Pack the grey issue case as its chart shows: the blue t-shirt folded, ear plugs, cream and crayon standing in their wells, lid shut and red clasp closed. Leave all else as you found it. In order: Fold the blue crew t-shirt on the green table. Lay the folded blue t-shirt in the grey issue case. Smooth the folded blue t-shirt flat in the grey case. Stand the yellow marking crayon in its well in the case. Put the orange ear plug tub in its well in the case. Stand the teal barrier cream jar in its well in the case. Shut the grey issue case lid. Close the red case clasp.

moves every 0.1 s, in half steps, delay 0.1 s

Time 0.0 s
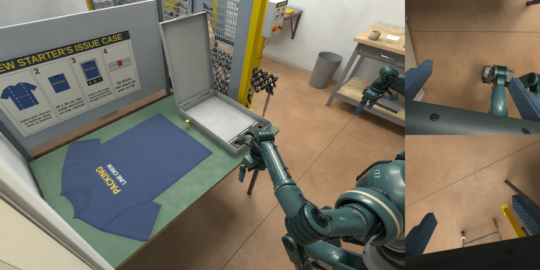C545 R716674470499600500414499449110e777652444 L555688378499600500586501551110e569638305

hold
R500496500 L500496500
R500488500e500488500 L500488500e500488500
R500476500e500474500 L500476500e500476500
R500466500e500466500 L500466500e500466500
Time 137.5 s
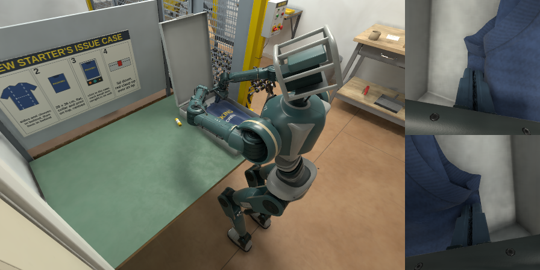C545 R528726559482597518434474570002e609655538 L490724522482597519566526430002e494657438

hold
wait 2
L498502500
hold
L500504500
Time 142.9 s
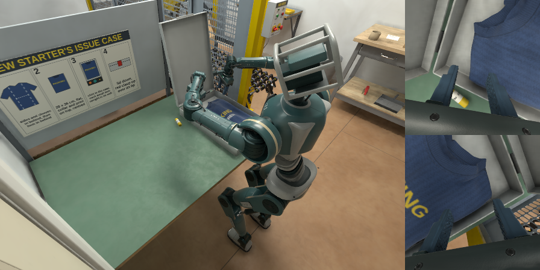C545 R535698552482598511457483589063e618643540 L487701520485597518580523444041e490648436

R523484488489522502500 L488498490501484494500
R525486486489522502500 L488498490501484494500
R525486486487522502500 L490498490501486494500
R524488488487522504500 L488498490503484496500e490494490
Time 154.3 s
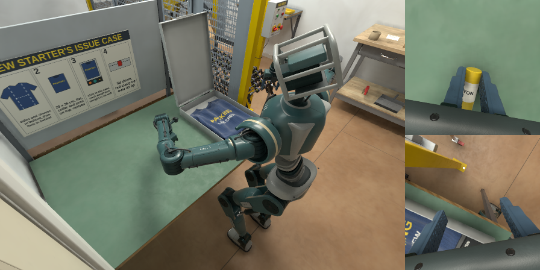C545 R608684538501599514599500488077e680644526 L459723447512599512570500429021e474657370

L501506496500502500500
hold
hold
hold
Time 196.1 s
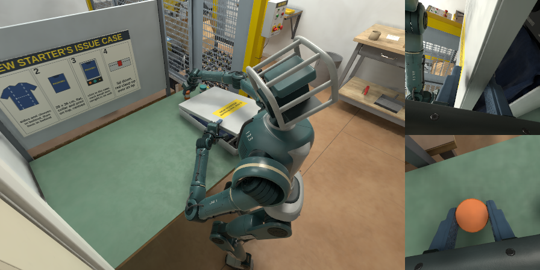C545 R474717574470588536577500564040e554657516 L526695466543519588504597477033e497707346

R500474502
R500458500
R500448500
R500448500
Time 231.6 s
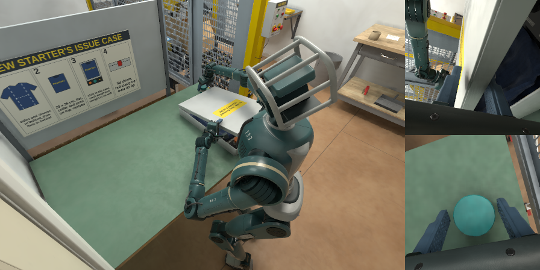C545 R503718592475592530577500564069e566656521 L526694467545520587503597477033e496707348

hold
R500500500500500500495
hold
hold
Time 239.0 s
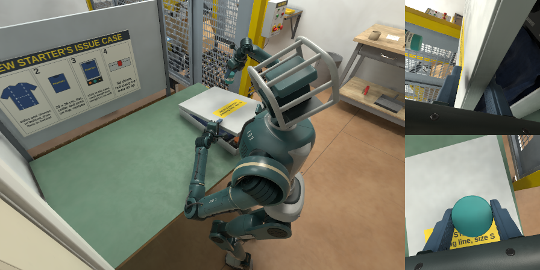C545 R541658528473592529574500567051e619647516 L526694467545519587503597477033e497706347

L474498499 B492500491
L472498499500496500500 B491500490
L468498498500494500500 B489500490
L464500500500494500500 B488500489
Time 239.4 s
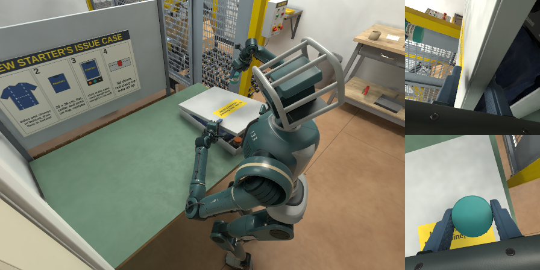C545 R549658528474592530576500565051e626647514 L526694467545519587503597477033e498705347

L464500498500496500500 B488500488
L462500497500496500500 B487499487
L458500498500494500500 B486499486
L456498498500494500500 B486500486
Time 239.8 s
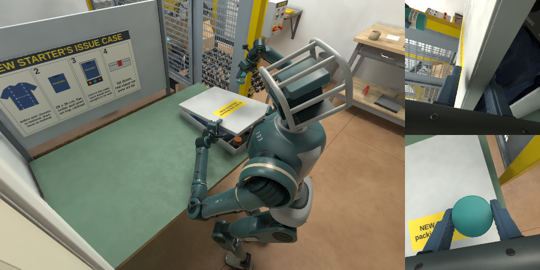C545 R559658527475592531578500563051e635647510 L526694466545519587503597477033e500704346

L455498500500494500500 B485500485
L453500500500494500500 B484500485
L454498498500492500500 B484500484
L452498497500492500500 B484500484
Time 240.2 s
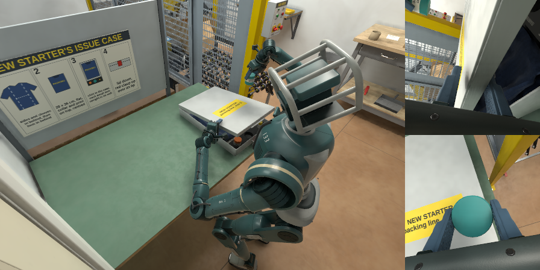C545 R572658525477592532581500559051e647647505 L526694466544519587503597477033e503703346

L452498497500494500500 B484500484
L452498497500494500500 B484500484
L450500497500492500500 B483500483
L450500497500492500500 B483500483
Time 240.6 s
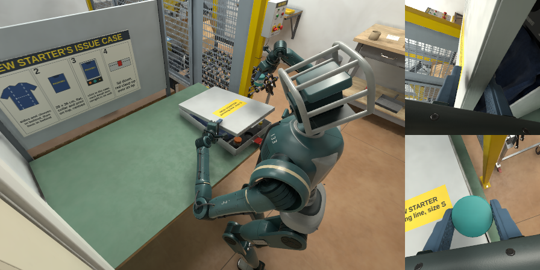C545 R585658523478592533584500555051e660647499 L526694466544519588503597477033e506702346

L452500497498494500500 B483500484
L452498497498494500500 B484500484
L452498497500494500500 B484500484
L454498498500494500500 B485500485
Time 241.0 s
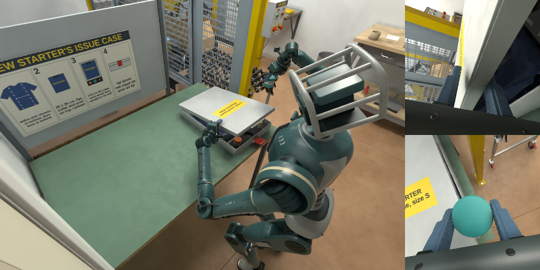C545 R599658520480592534586500550051e672647492 L526694466544520588503597476033e510701346

L456500498500494500500 B485500485
L456500498500494500500 B485500486
L458498498500494500500 B486500486
L460498497500494500500 B487500487
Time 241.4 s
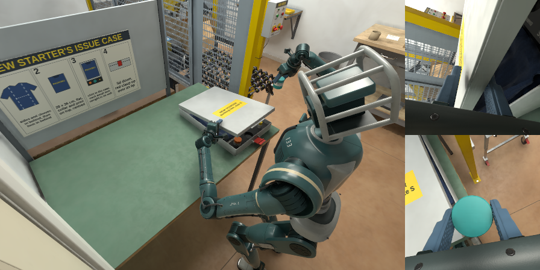C545 R612658516482592535589500546051e683647485 L526694466544520587503597477033e513700346

L462498497500494500500 B488499488
L466500498500494500500 B488499488
L468500498500496500500 B489500489
L472498499500496500500 B490500490
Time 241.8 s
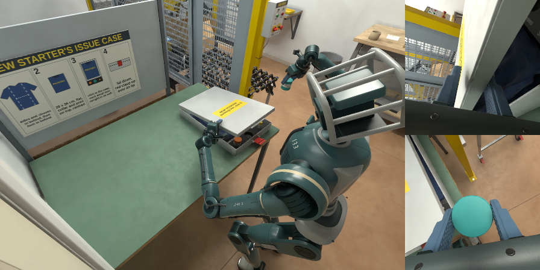C545 R622658513483592536590500543051e692647479 L526694466544520588503597477033e516699346

L476498500 B491500491
L478498500500496500500 B492500492
L482498501 B493500494
L484498499500498498500 B494500495
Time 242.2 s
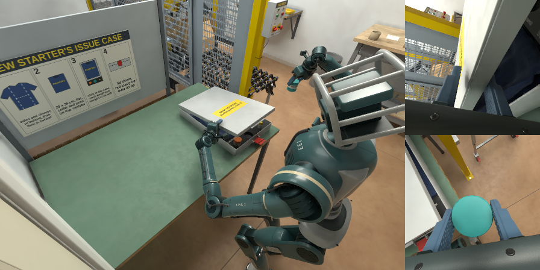C545 R629658510484592536592500540051e699647474 L526694466544520588502597477033e518699346

L488498500 B496500495
L492500499 B497500496
L496500499
L498500500 B499500499
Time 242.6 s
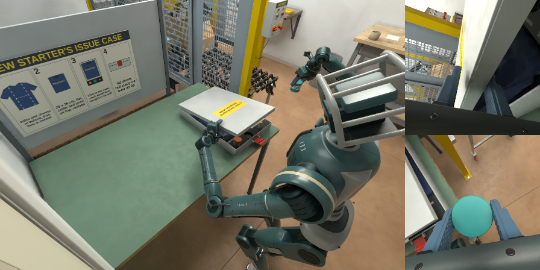C545 R633658509485592536592500539051e702647471 L526694466544519588503597477033e519698346

L500498500500498500500
hold
hold
L498486500496498497500
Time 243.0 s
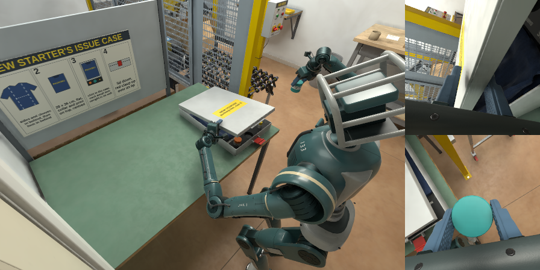C545 R634658509485592536592500539051e702647471 L526694466544519588503597477033e519699346

L496472501495496493500
L495460503494498491500
L493456507492498488500
L490452510492496486500
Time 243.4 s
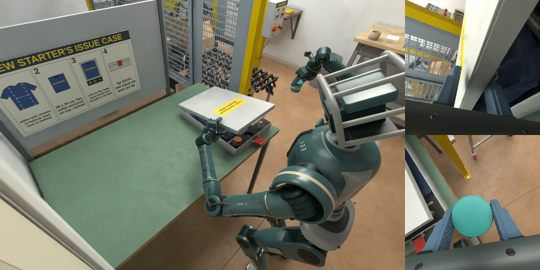C545 R634658509485592536592500539051e702647471 L525689466543520588508596474033e517696347

L490450512490496486500
L487448514490496486500
L485446518490496486500
L484446520489496484500
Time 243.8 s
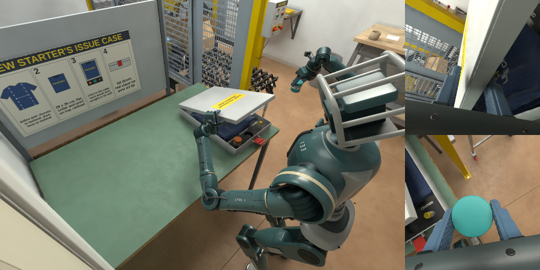C545 R634658509485592536592500539051e702647471 L523679469543522588518593468033e514690351

R500500500 L482446521489496484500
R495504495500498500500 L480446523489496484500e486452530
R486510487500496500500 L479446525488494486500
R477518480500492500500 L477450526488494486500
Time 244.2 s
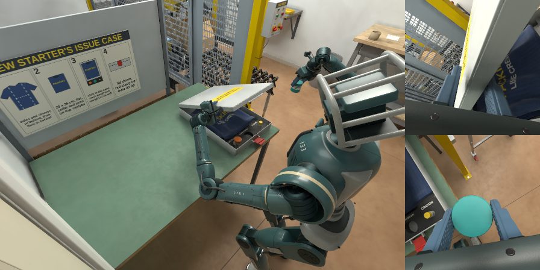C545 R633658508484592536592500539051e702647471 L519667473543524587530587461033e511680357

R472522475500490500500 L477454526488494486500
R470522474500490500500 L477456526490494486500
R470522474500490500500 L477460526490496488500
R470524476500490500500 L477464524490496488500
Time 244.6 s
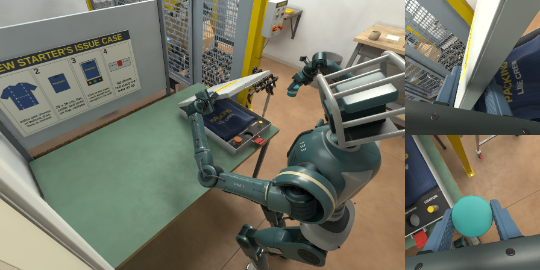C545 R627662503482592535589500545051e702647472 L514656478543527586541579455033e510670365

R468524476500490500500 L480468523492494488500
R468522476500490500500 L482474521494496491500
R468522476500490500500 L485478518493496493500
R468522476498490502500 L490488510
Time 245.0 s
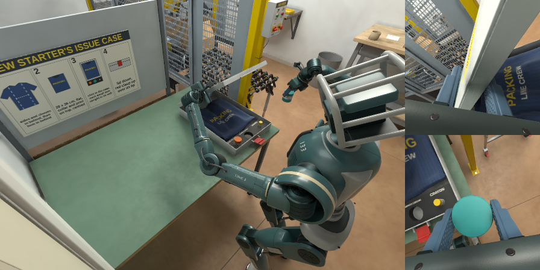C545 R620668497480592534585499552051e700646474 L510649483543529586549572451033e512661372

R468522476498490502500
R467522478500490500500
R467524478500490500500
R467524480500490500500
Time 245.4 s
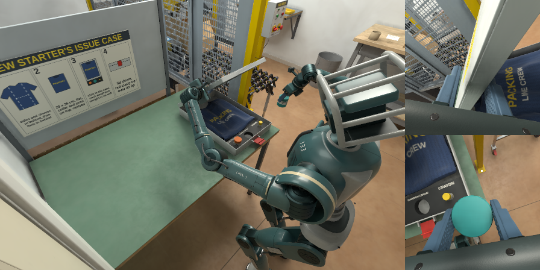C545 R613673492477592532581500559051e696646476 L508647484542529586551571451033e513659373

R467522478500490500500
R467522478500490500500
R467522480500490500500
R467522480500490500500
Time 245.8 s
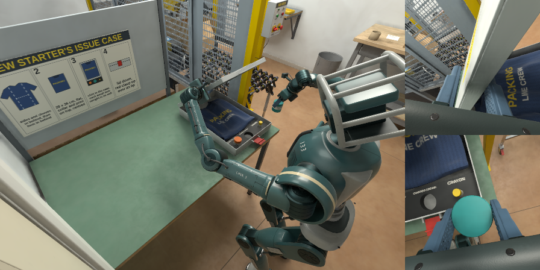C545 R606678487475592530576500564051e691645480 L508647484542529586551571451033e513659373

R467522480500490500500
R465522481500492500500
R462522483500494500500
R462520485500492500500e463496516
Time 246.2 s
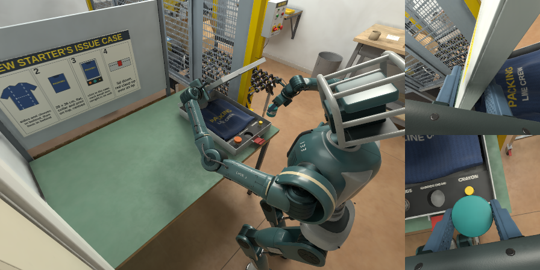C545 R598683483473592528572500570051e684646484 L508648484542530586551571451033e513659373

R461520489500492500500e465496516
R459518491500492502500e463496514
R459522489500494502500e459504515
R459520489500494500500e459508515
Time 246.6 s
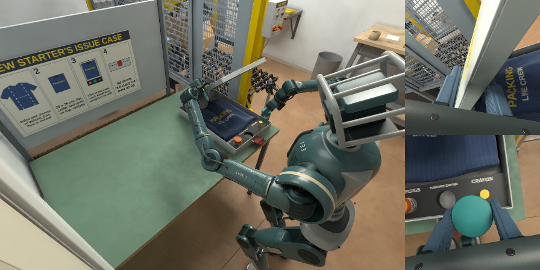C545 R590688480471592526567500574051e676645487 L508648484542530586551571451033e513659373

R462522487500492500500e459504511
R464524487500494500500
R466524484500494500500
R467526482
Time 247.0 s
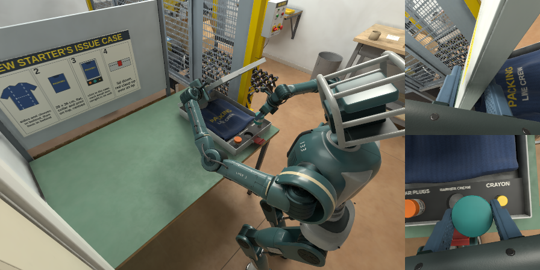C545 R581693478470592525564500577051e667646490 L508648484542530586551571451033e513659373

R467528482
R471530483
R475532483
R482536487
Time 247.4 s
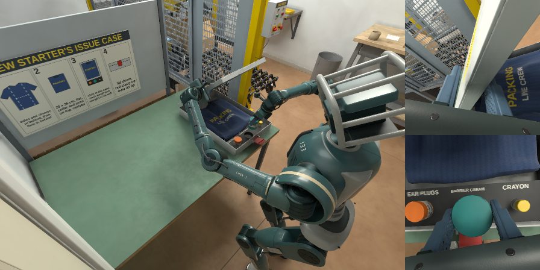C545 R574699474470592524562500578051e658649492 L508648484542530586551571451033e513659373

R488536490
R495532495
R498524498
R500514500
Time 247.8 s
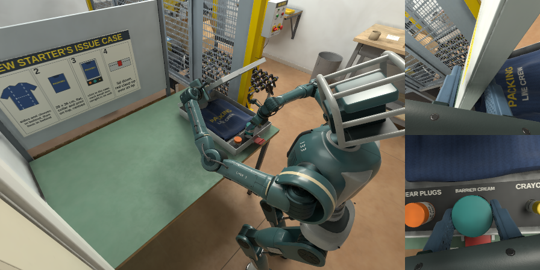C545 R571707472470592524562500578051e653652492 L508648484542530586551571451033e513659373

R500504500
hold
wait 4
R502498500
hold
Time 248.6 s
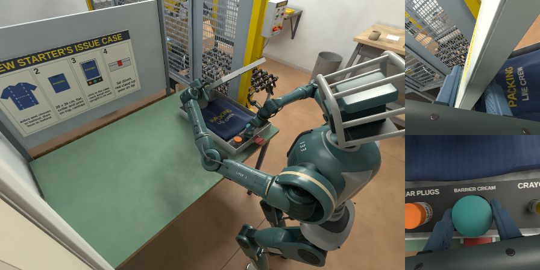C545 R571709472470592524562500578051e653653492 L508648484542530586551571451033e513659373

hold
hold
R498502500
R498506500
R500510498
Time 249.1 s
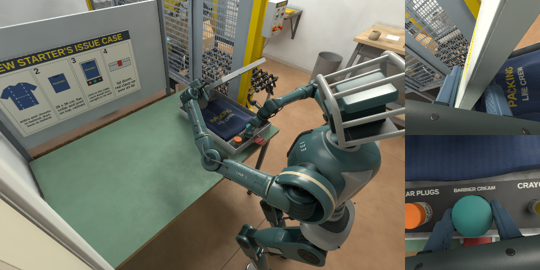C545 R571709472470592524562500578051e653653492 L508648485542530586551571451033e513659373

R500512500
R500510500502500500500
R500510500
R500510500
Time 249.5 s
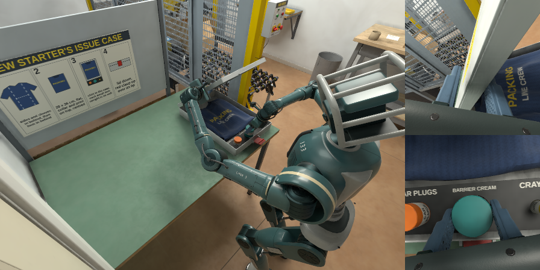C545 R571712472470592525563500578051e653654492 L508648485542530586551571451033e513659373

R500512500
R500512498
R500510500
R500510500
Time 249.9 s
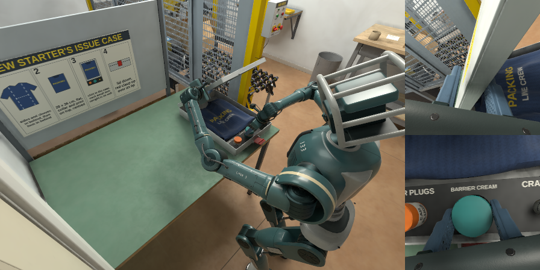C545 R571714471470592525563500578051e653656492 L508648485542530586551571451033e513659373

R500510500
R500510500
R500510500
R500510500
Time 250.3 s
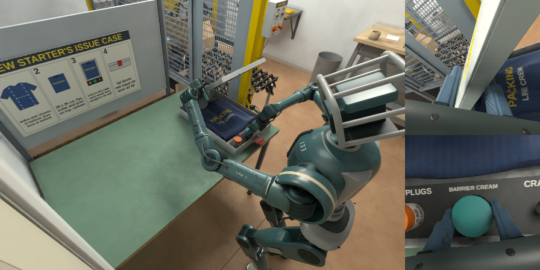C545 R571717472470592525562500578051e653657492 L508648485542530586551571451033e513659373

R500510500
R500510500
R500500500 L500500500
hold
